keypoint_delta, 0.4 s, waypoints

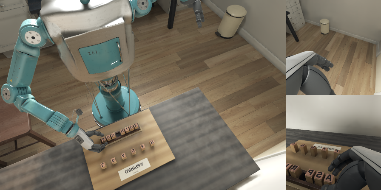R -199 815 230, 59 76 28, 38 3 -92, 32, tips 15 23 125, 23 71 126, 7 70 125. L 258 481 667, 42 75 -52, -34 -40 -85, 96, tips 15 12 123, 21 -106 124, 4 -106 125. Base. Camera 1675, 0 86 51, 100 0 0

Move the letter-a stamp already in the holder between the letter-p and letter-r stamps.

R500504500505500489495500511t500506500i500493500m500494500
